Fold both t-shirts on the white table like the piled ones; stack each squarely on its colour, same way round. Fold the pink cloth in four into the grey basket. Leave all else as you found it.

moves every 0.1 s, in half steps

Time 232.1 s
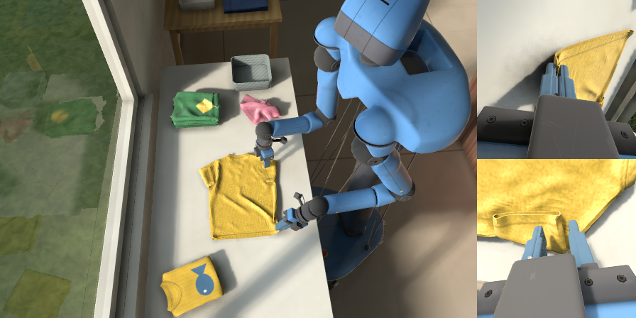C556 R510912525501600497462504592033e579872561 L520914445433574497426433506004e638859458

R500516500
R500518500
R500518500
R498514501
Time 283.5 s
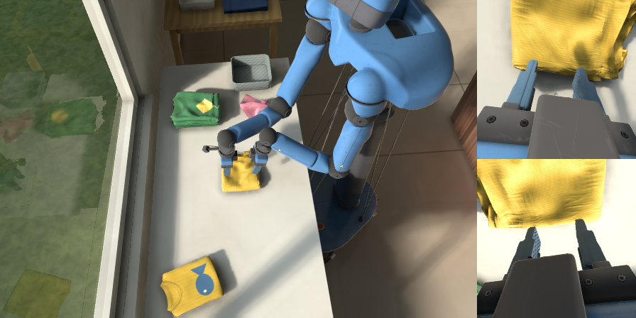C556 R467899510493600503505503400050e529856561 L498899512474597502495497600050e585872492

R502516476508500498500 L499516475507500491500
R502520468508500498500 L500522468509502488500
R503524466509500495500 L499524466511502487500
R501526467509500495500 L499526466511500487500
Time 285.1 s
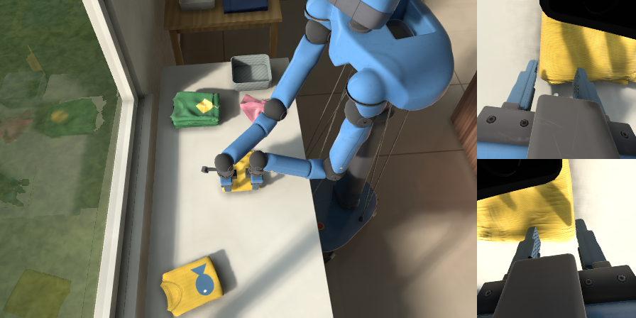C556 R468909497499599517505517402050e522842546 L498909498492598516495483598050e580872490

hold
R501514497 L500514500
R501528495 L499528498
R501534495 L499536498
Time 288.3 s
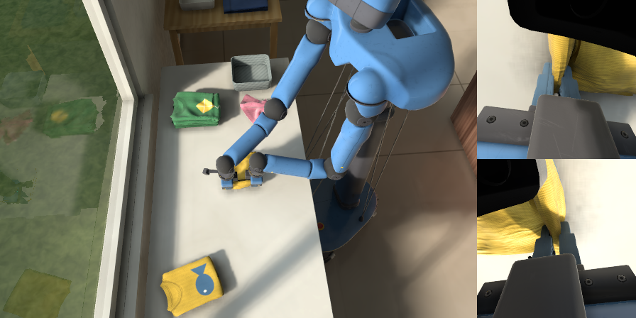C556 R468917499499599516505516401009e522844547 L497917502492598516495484599010e581872491

R501506509502500499494 L501506509499500498494
R501506509502500499495 L500506507499500498495
R499504505 L500506504500500500495
R499504503 L501506502
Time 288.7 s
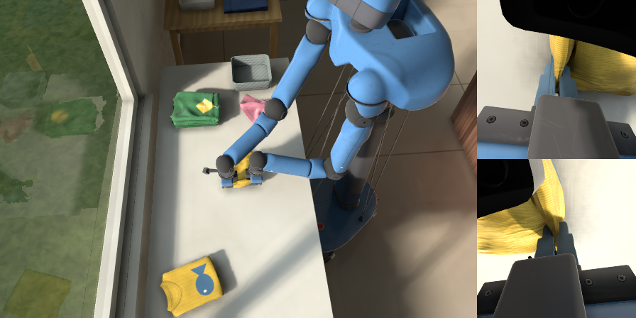C556 R468917500499599516505516402008e522845548 L497917503491598516495484599009e581872491

hold
L500506500501500497500
hold
hold
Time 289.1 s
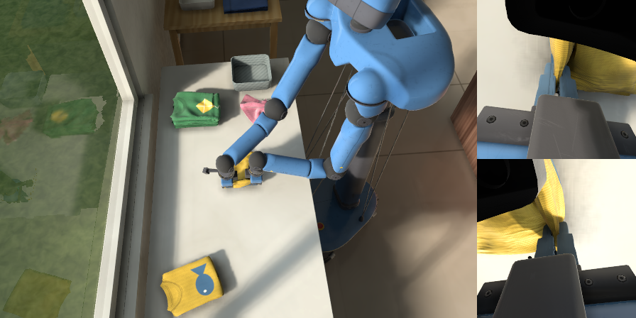C556 R468917500499599516505516402008e522845548 L497917503492598516495484599009e580872491

hold
R498500501 L501502502
R498490501e501488502 L501492502e503486501
R500474500e501472502 L500476500e503470501
R500456500e502462503 L500460500e500460500
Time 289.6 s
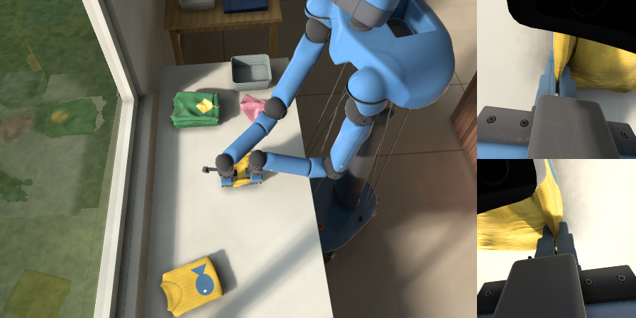C556 R467914501499599516505516402008e522842548 L497914503493598516495484599008e580869491

R501448502e502462503 L500450500e498458501
R501454502e501460502 L500454500e500458500
R502458499e500458500 L500458500e500458500
R501460497e500458500 L500460500e502460499
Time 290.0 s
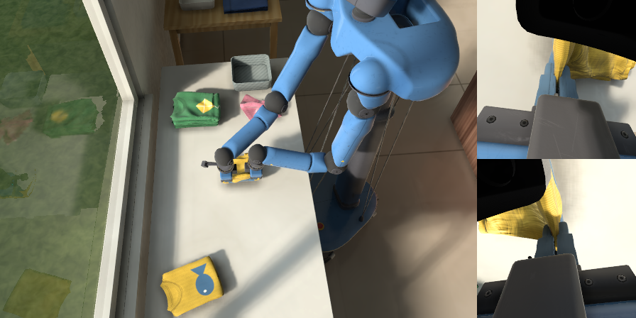C556 R468904501499599516505517402008e523833548 L497904503493598516495484599008e580860491

R499462498e500460500 L500460500e502460499
R500464500e500462500 L500464500e502460499
R500462500e501462502 L500464500e502460499
R500466500e500460500 L501466502e503460501
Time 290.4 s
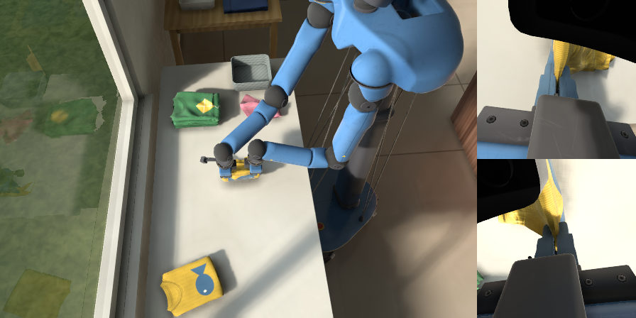C556 R468895500499599516505517402008e522824548 L497896503493598516495484599008e580852491

R500478500e499462498 L501476502e504464500
hold
hold
hold
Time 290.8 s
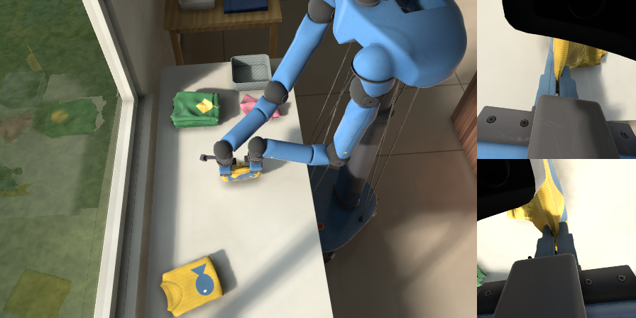C556 R468893501499599516505517402008e522820548 L497893503493598516495484599008e581847491

hold
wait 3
R500498500
hold
R500496500497500499500 L499498498498502501500
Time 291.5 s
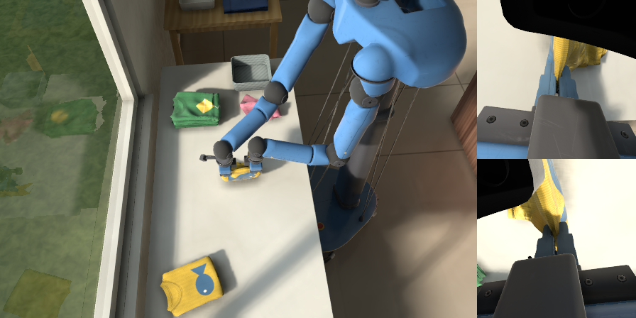C556 R468893500499599517505517402008e522820548 L497893503493598516495484599008e580847491

R499492503493502500500 L499492498493502500500
R497486506488504500500 L498484501487502498500
R495484508486504499500 L496482500486504499500
R493482509486506499500 L496482500485508497500
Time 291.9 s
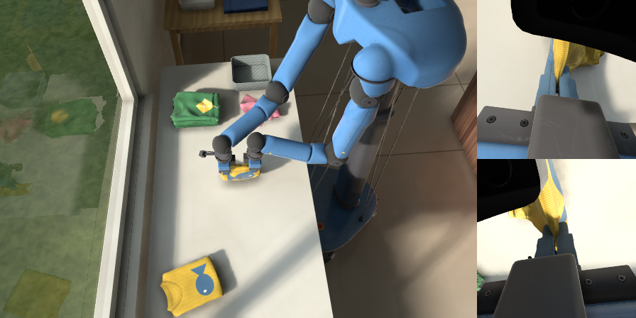C556 R467891501499600510503510401008e524824552 L497891503493599510496490599008e579847492

R496480509484508500500 L495480499483508498500
R494478510482508501500 L492478498483508498500
R494476510482510501500 L493476500480510498500
R493476511481512500500 L495476499480512498500
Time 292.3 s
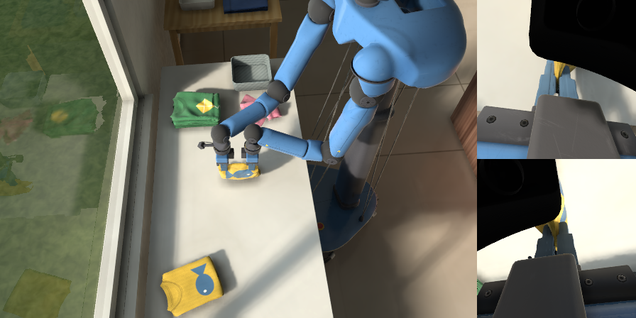C556 R466885503499600496496496400008e526829559 L495886503495600495503505600008e574846493

R492476514481514500500 L492476498479514501500
R492474514480516502500 L491474496479514501500
R492474514480516502500 L489474497479516501500
R493474516480518502500 L489472497479518501500
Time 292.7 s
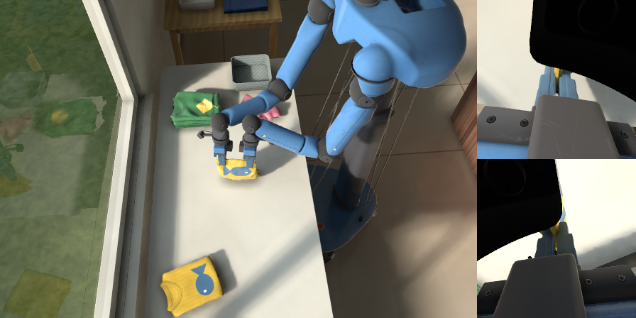C556 R464880506497598482485481403008e528833566 L493880502494598481514520597008e571845495

R494472517481520504500 L488472495480522502500
R493472520481524507500 L488472495480524502500
R493472520481526507500 L485472495480526502500
R494472522482528506500 L484470496481528504500
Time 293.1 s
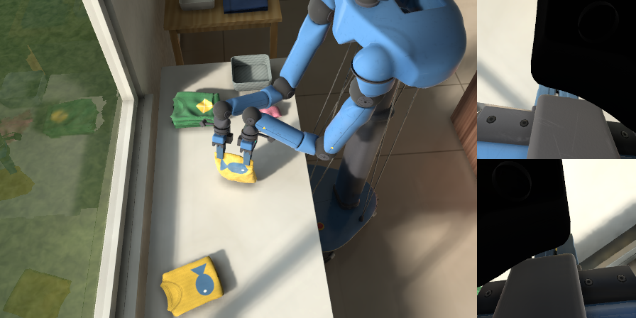C556 R462875510490595470472469409008e533838573 L490875501489595470528532591008e569845497

R494472525482530506500 L483472494484530505500
R494474525483532507500 L481472495485532506500
R494474522486532508500 L478472494485532506500
R493472520489530509500 L476472495486530508500
